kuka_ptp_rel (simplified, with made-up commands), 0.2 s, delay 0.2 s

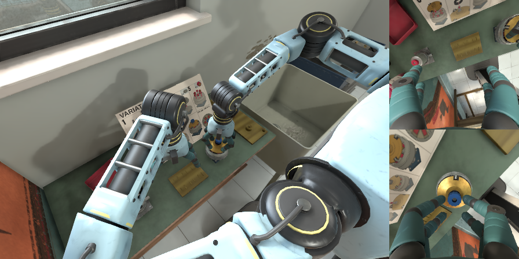R joints 99 1 -109 94 -82 70 51, 369 79 106, 0 0 -100, -77 -64 0, 29, tips 18 -23 131, 19 23 131, -19 22 131, -19 -23 131. L joints 82 81 -75 135 -87 96 -54, 344 277 196, 0 0 -100, -30 -95 0, 112, tips 19 67 131, 19 -66 131, -19 -66 131, -19 66 131. Torso joints 655. Base. Camera 99 391 684, 50 -38 -78, -59 -80 1

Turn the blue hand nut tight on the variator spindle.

R: PTP_REL {A1 0.07, A2 1.74, A3 0.12, A4 1.50, A5 -0.07, A6 -0.03, A7 -24.82}
R: GRIP(29.2)
L: PTP_REL {A1 0.10, A2 -0.03, A3 0.09, A4 -0.03, A5 0.14, A6 0.12, A7 0.00}
SET_torso({t1 -0.9})
